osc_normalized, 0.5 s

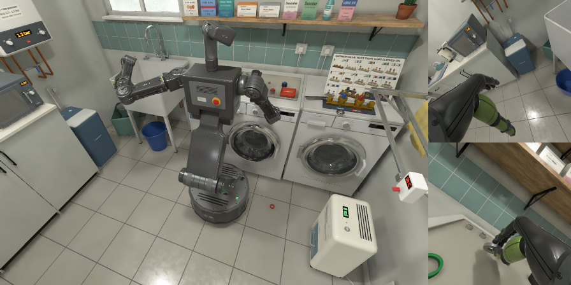R 605 -117 935, 71 8 -70, 70 5 72, 3, tips 14 32 124, 23 49 125, 5 50 125, -10 42 56, -22 41 51. L 76 698 1018, 0 -1 -100, 24 -97 1, 96, tips 15 12 123, 21 -106 124, 4 -106 125, -13 -107 122, -28 -104 102. Base. Camera -944 -394 1700, 67 29 -68, 35 -94 -5

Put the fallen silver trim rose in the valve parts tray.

[-0.001, -0.003, -0.060, 0.000, 0.000, 0.000, 1.00, 0.000, 0.000, 0.000, 0.000, 0.000, 0.000, 0.000, 0.000, 0.000, 0.000, 0.000, 0.000, 0.000, 0.000, 0.000, 0.000, 0.000, 0.000, 0.000, 0.000, 0.000, -1.00, 0.000, 0.000, 0.000, 0.000, 0.000, 0.000, 0.000, 0.000, 0.000, 0.000, 0.000, 0.000, 0.000, 0.000, 0.000, 0.000, 0.000, 0.000]
